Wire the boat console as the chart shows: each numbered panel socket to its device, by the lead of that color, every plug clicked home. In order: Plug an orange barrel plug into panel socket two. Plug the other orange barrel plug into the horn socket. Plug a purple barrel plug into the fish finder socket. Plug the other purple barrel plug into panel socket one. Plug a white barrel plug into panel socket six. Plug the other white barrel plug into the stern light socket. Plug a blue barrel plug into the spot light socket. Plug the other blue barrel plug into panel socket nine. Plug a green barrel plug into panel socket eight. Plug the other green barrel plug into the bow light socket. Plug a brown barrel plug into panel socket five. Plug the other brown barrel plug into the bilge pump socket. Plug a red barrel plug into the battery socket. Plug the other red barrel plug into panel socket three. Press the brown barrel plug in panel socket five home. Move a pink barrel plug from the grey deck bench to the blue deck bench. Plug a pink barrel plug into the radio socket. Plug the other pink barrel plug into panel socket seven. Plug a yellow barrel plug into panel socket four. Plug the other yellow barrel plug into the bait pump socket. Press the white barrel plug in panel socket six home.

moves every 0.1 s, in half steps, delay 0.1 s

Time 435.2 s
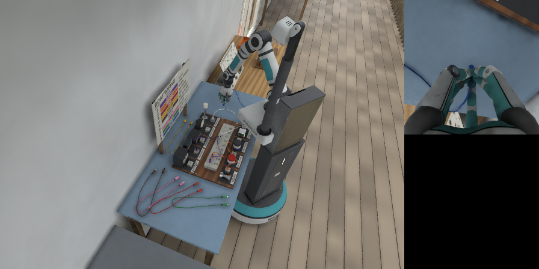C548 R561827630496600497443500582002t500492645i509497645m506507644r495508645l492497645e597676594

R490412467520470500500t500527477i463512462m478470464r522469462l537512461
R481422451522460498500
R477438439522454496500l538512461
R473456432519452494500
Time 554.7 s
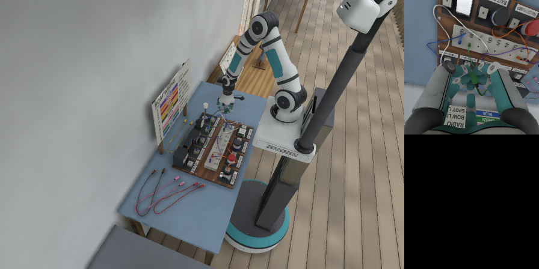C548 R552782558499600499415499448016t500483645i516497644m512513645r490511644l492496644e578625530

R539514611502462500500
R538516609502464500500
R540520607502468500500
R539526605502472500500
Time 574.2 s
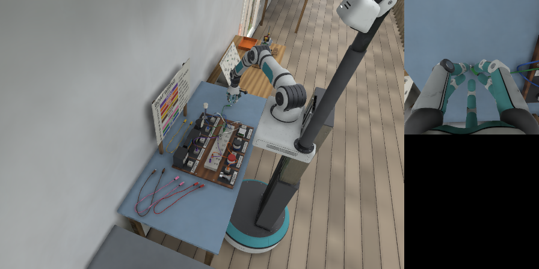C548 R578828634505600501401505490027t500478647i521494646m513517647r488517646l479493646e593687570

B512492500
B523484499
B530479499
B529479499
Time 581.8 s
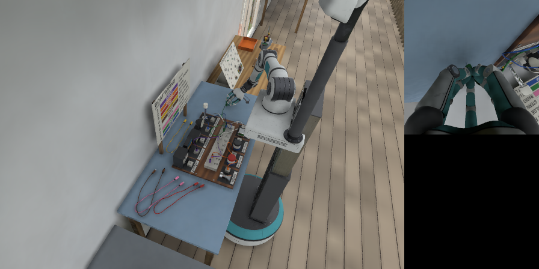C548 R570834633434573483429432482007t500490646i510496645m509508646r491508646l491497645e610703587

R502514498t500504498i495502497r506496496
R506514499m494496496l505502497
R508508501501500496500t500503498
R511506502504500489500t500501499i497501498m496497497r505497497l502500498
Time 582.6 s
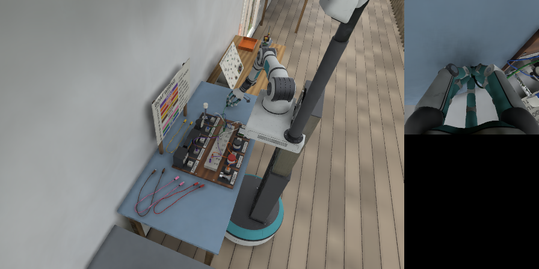C548 R573837634451586488416450479015t500486646i513496646m510513647r489513647l487496646e605696588

R495492495511500451500m498499499r503499499
R493492495512500453500m497499499
R493494495510500455500m496498499r504498499
R493494495511500457500
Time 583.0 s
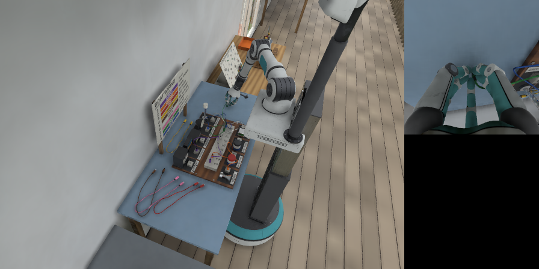C548 R572835633483598495405482476015t500486647i513496646m511512647r489513647l486496646e592685586

R493496495511500459500i500499500r505498498
R493496495509500462500m494499498
R493496495509500462500r506499498
R493498497511500461500
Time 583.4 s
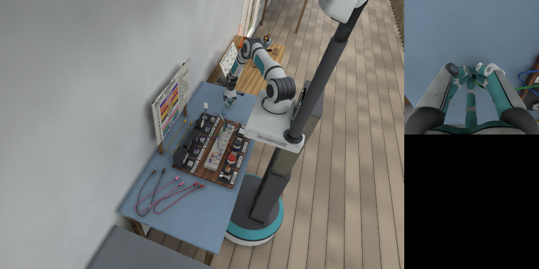C548 R572834633511599502404511476015t500486647i513495646m512512648r489512647l486496646e580684583

R496498499509500472500m492499497
Rr507499498
Rm491500497
Rr508499497
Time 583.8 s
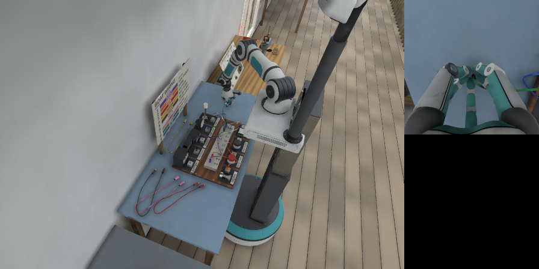C548 R571834633523597506406524476015t500486647i513495646m511511647r489512647l486496646e576685582

Rm490500497
Rr509499497
Rm489499496
R502500498501500496500
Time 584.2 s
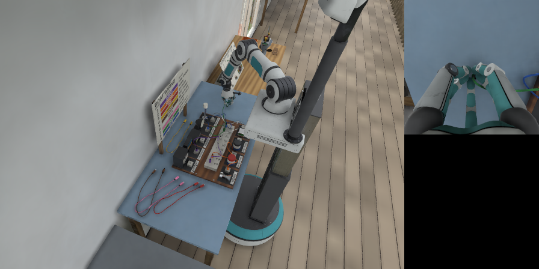C548 R571834633523597506406524476015t500486647i513495646m511512647r489512647l486496646e576685582

R502502498502500491500m488499496r510498496
R502502498503500483500r511498496
R499504496506502475500m487500496
R499504496505500481500r512499496
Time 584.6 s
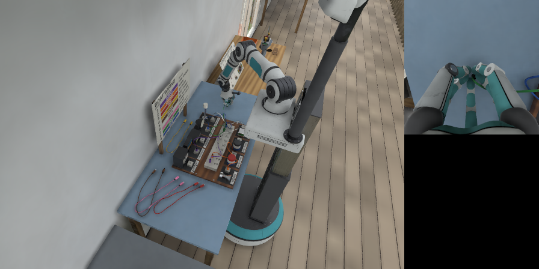C548 R572834633532594508408533477015t500486647i513495646m511511647r489512647l486496646e573687581

R501502496502500491500m486500496
R504502497r513499496
Rm485501496
Rr514500495
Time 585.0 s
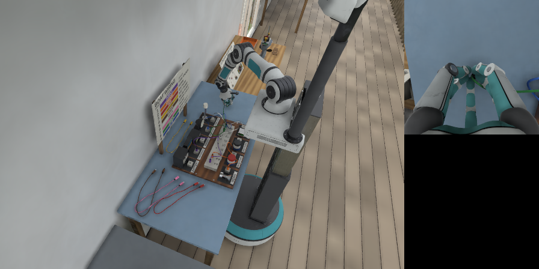C548 R572834633538592509411539478014t500486647i513495646m511511647r489511647l486496646e570689580

Rt500501500m489501497r511500497
Rt500503500i497501500m495501499r505500499l503501500
R500500498t500503498i496502498m494497497r506497497l504501498
Rt500506496i491503495m491492494r509492494l509503495
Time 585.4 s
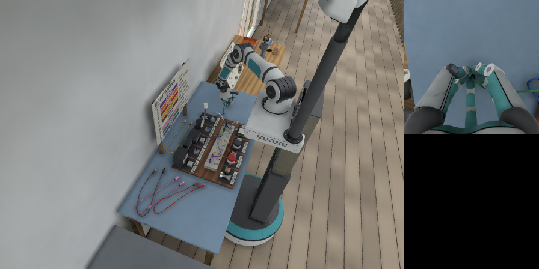C548 R571834633538592509411539478013t500487647i512496646m511511647r489511647l487496646e570689580

R500498498t500506497
hold
hold
hold
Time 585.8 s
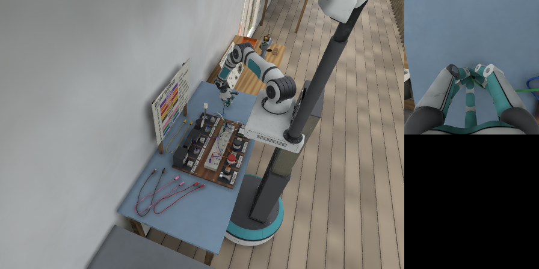C548 R571834633538592509411539478010t500490645i510496645m511509646r489509646l490497645e570689579

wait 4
R502500498t500503498r509494495
R502502498i494502497m491494495l505501497
R504502499500500502500t500501499i497501498m493496497r507496497l503501499
R506502499499500506500t500499500i501500500m496500499r504500499l499500500
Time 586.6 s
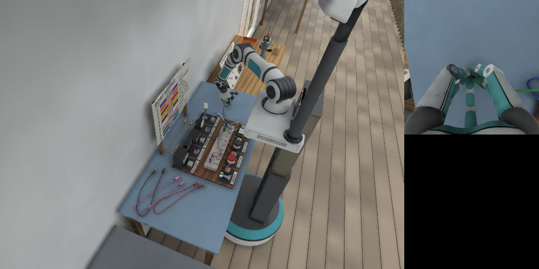C548 R571834633538592509411539478010t500489645i510496645m511508646r489509646l490496645e570689579

R504504499497500515500t500497501i503500501m498503500r502502500l497499501
R502504498494500521500i503500501r502503500l497499501
R499506496494500525500m497504500r503503500l498500501
R497506496494500525500
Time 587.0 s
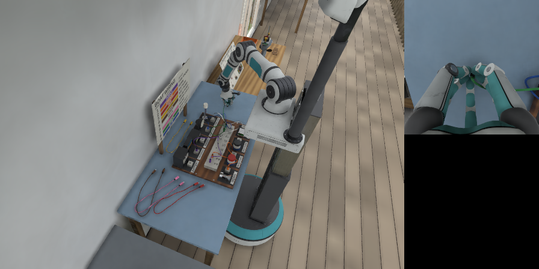C548 R571835633526596506407527477013t500486646i513495646m511510646r489510647l487495646e574687581

R498502498497500517500m496503500r504502500
Rm496502500r504501500
hold
Rm499500500r501499500
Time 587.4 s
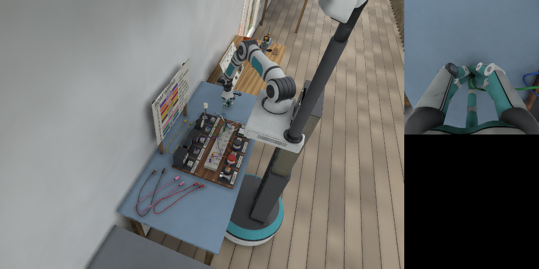C548 R570836633517598504404517476014t500486646i514496646m508513647r492513647l486495646e577686582

Rm501498499r499498499
Rm501498499
Rm501499500r499499500
hold
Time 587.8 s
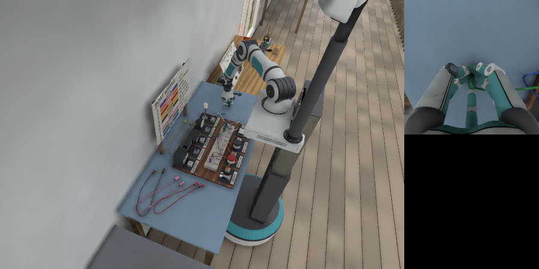C548 R570836633517598504404517476012t500486646i514496646m508512646r492512646l486495646e577686582

hold
hold
hold
R504500497498500502500
R505502495499500504500
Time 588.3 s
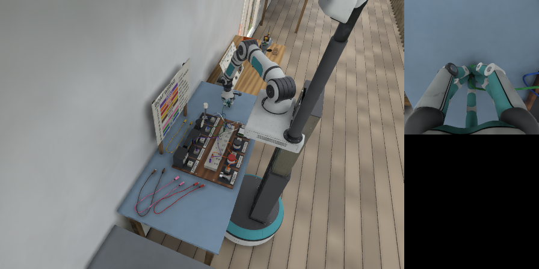C548 R570836633517599504404517476013t500486646i514496646m509512647r491512647l486495646e578686583

R509502494498500511500
R513500494497500515500
R515498493495500519500
R513498494496500521500
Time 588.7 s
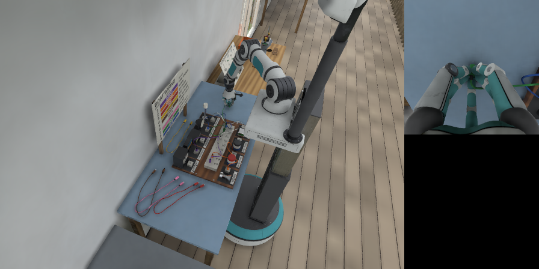C548 R572837633510599502403510476013t500486646i514496646m509512647r491512647l486495646e581685584

R508498497
R504498497499500504500
hold
hold
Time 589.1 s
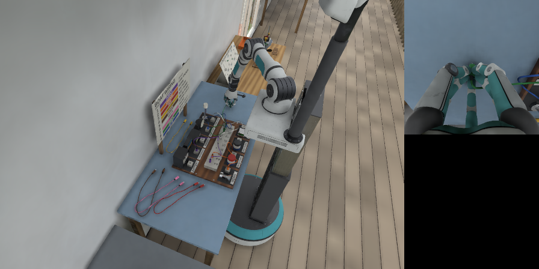C548 R573837632500600500403500476013t500486646i514496646m509512647r491512647l486495646e585684585

hold
R500498498494500487500
R498498498485500472500
R496500499483500464500
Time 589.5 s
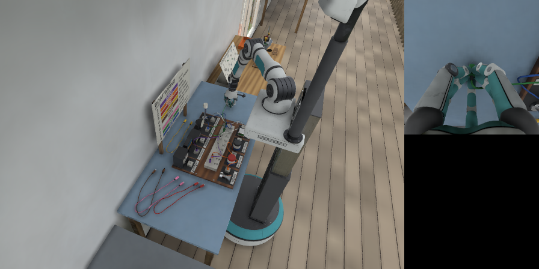C548 R573837632507600496403506476013t500486646i514496646m509512647r491512647l486495646e582688584

R496502501483500464500
R496502501483500464500
R498502500484500466500
R500500498490500477500
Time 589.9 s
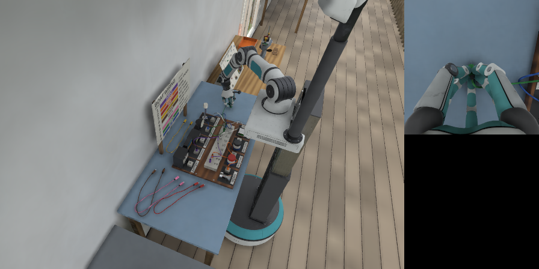C548 R573837632533593483408528473013t500486646i514496646m509512647r491512647l486495646e575703581

R501500496
hold
hold
hold
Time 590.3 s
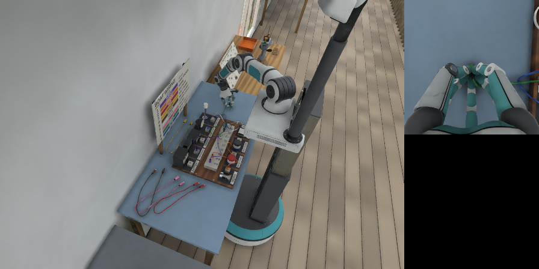C548 R573838632539590480410533473013t500486646i514496646m509512647r491512647l486495646e575706580

hold
hold
hold
hold
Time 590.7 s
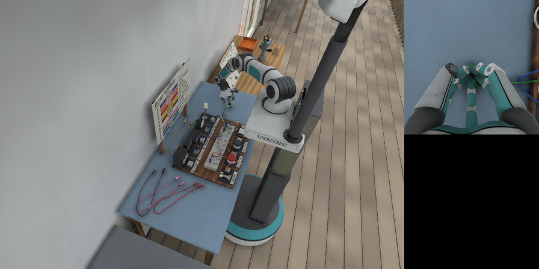C548 R573838632539590481410533473013t500486646i514496646m509512647r491512647l486495646e575706580

Rt500503500i497501500m498497500r502497499l503501500
Rt500503499i497501498m497496498r503496497l504501498
Rt500501500i499500500m499499500r501499500l501500500
Rt500501499i499500499m499498499r501499499l501501499
Rt500504498i494502497m496495497r504495497l506502497
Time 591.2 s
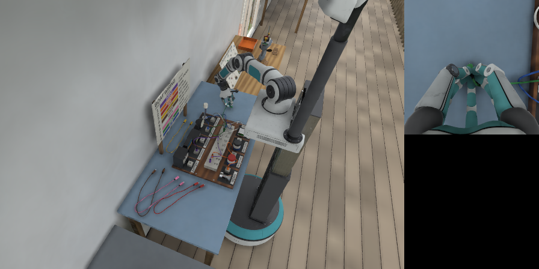C548 R573838632539590481410533473009t500488646i513496646m508510647r492510646l488496646e575706580

Rt500507497i491503495m494492495r506492495l509503495
Rt500506497
hold
R504496497502500510500
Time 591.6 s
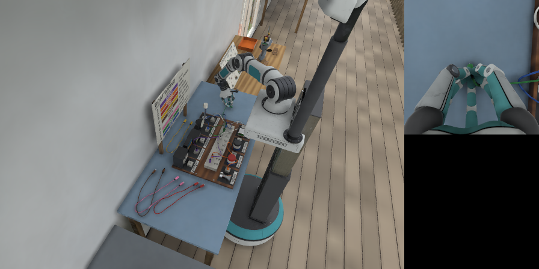C548 R573838632539590481410533473007t500489646i511496645m507510646r493509646l490496646e575706580

R508490497505502526500
R513486496506502535500
R516486497505502540500
R516488497505504540500
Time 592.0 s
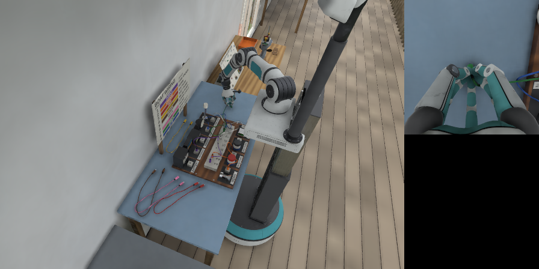C548 R574836632524596483405519474007t500489646i511496645m507509646r493509646l490497645e579696583

R515490495505504540500
R515494495505502540500
R517496495508502541500
R517496495508504541500m495495496
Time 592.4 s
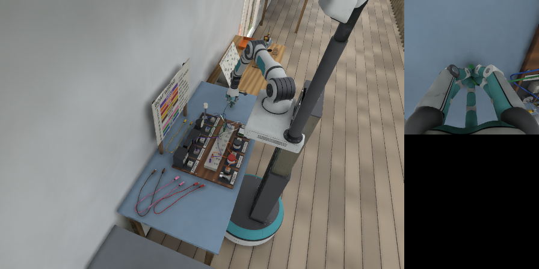C548 R576835631490599487404487476003t500491645i509497644m507508645r493507645l491498645e594686587

R518498497505504540500
R514498497504502532500
hold
hold
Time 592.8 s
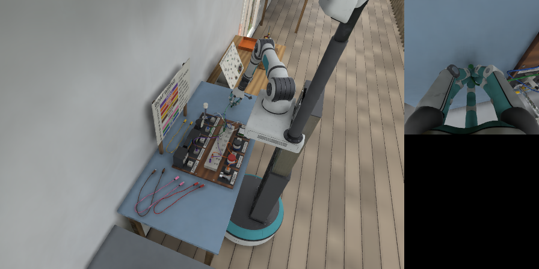C548 R579834631466594491409465478003t500491645i509497644m507508645r493507645l491497645e603686588

hold
hold
hold
Rt500505497i492503495m493493494r506493494l508502495
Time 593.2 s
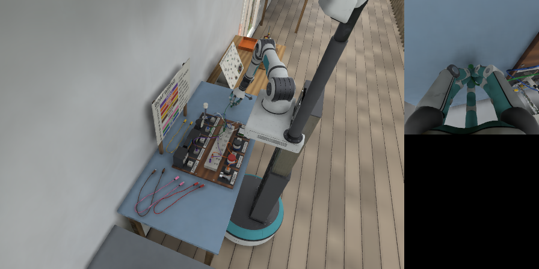C548 R579834631466593491409464477003t500491645i509497644m507508645r493507645l491497645e603686588

Rt500510494i485505490m489486488r511487488l516505489
Rt500515490i479507485m485481483r515482483l521507484
R500496498i479507484
Rl522507484
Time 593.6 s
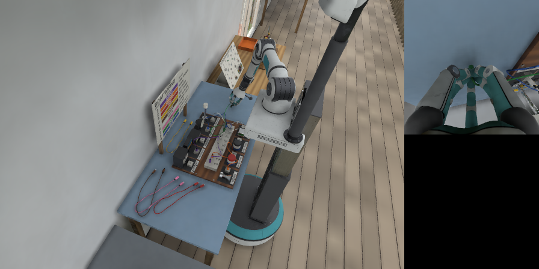C548 R579834631466593491409464478001t500492644i509498644m506507645r494507645l491498644e603686588

hold
R502496498502500500500
R499488496504500489500
R497480496506500479500
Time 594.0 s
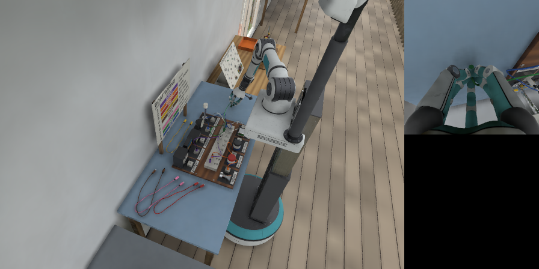C548 R579834631467594492409466477001t500492644i509497644m506507645r494507645l492498644e603686588

R495472497507500472500
R495470497507500472500
R498478498505500483500
R500492500501500494500
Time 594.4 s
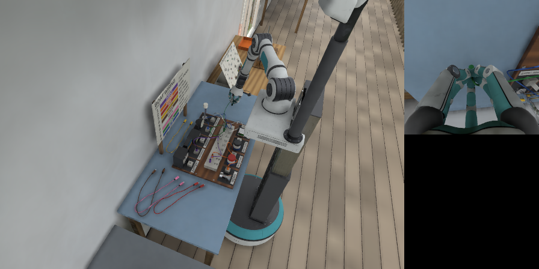C548 R578829631485599497404484476001t500492644i509497644m506507645r494507645l492498644e596677586

hold
R502498498
hold
hold
hold
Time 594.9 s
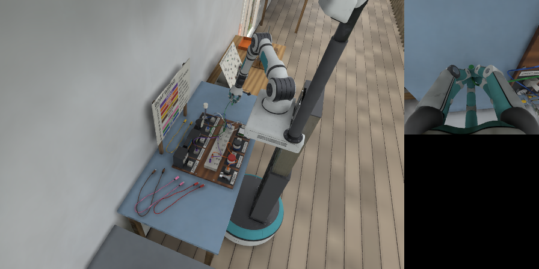C548 R579828631486599497404486476001t500492644i509497644m506507645r494507645l492498645e595676586

R499496496
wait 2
R502498498
hold
R501486496502500500500t500521484i469510473m480473471r520474472l531510472
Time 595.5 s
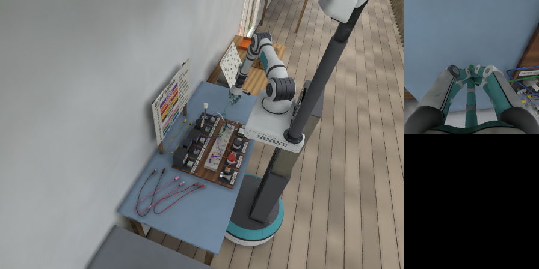C548 R578828631486599496404486476001t500492644i509497644m506507645r494507645l492498645e594676586

R503464493t500526479i465511465m477469463r523470464l536511464
R505444483505498495500t500526478i464512464m477469462r524470463l536511463
R510436464506496491500i464512463
R517440438508494488500r524469462
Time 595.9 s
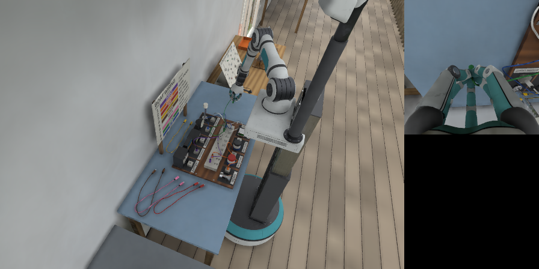C548 R580818627490599500404490474001t500493644i508498644m506507645r493507645l492498644e594664583

R525456412508492486500l537511462
R530476395506492487500
R532490388506492491500
R527496406505494495500
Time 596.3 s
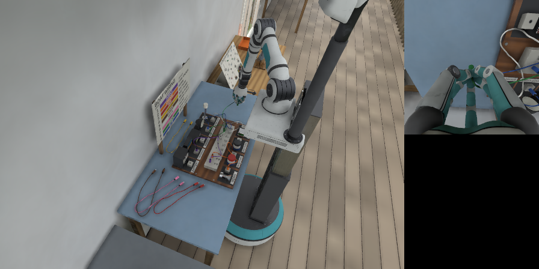C548 R585812609498600505405499469001t500493644i509498644m506507645r493507645l492497644e592653578

R519496438
R513498459502500500500
R510500466500500502500
R510500466
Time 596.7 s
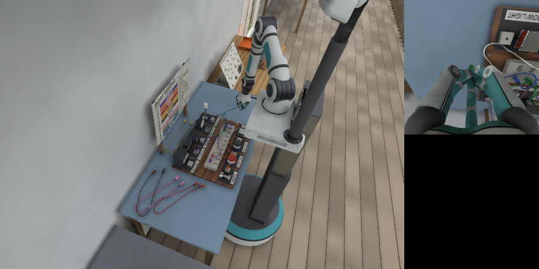C548 R589812596499600507405501467001t500493644i508498644m505507645r494507645l491498645e593649576

R510498468501500504500
R512498463
R518502444499502506500
R524506420498506511500
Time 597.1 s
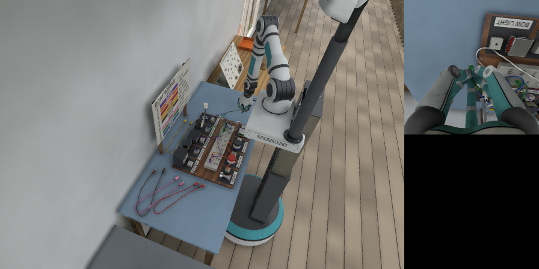C548 R591812588496600508405499467001t500493644i508498644m506507645r494507645l491498645e595648576

R524514418496510511500
R520524433496510509500
R514534457495508507500
R508538476494504503500
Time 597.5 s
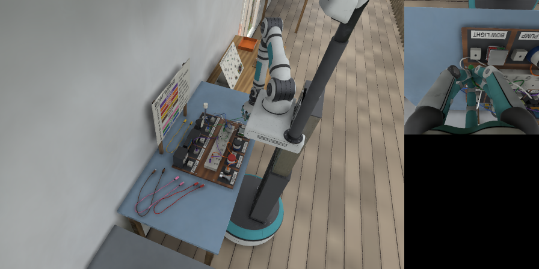C548 R596816572489599505404491474001t500493644i508498644m506507645r494507645l491498645e601651578

R502526491
hold
hold
hold
